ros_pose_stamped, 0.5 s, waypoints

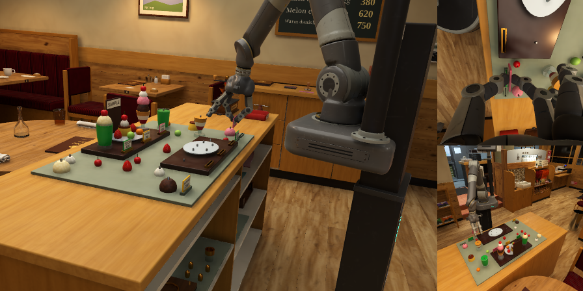R 507 -202 127, 13 -6 -99, 96 24 11, 0, tips 0 -13 175, 30 101 174, 0 9 178, -30 101 174. Base. Camera -181 1108 444, 48 -83 -29, -85 -52 7
pose: {position: {x: 0.5066, y: -0.2020, z: 0.1275}, orientation: {x: 0.615, y: 0.785, z: 0.014, w: 0.070}}
gripper: {position: 0.0000}
thumb: {thumb_x: 0.0000, thumb_y: -0.0127, thumb_z: 0.1754}
index: {index_x: 0.0303, index_y: 0.1012, index_z: 0.1739}
middle: {middle_x: 0.0000, middle_y: 0.0093, middle_z: 0.1777}
ring: {ring_x: -0.0303, ring_y: 0.1012, ring_z: 0.1739}
base: {forward: 0.0000, left: 0.0000, turn_left: 0.000}

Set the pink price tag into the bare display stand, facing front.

pose: {position: {x: 0.4922, y: -0.1446, z: 0.0974}, orientation: {x: 0.614, y: 0.785, z: 0.003, w: 0.080}}
thumb: {thumb_x: 0.0000, thumb_y: -0.0041, thumb_z: 0.1724}
index: {index_x: 0.0303, index_y: 0.0992, index_z: 0.1749}
middle: {middle_x: 0.0000, middle_y: -0.0045, middle_z: 0.1710}
ring: {ring_x: -0.0303, ring_y: 0.0992, ring_z: 0.1749}
base: {forward: 0.0001, left: 0.0000, turn_left: 0.000}
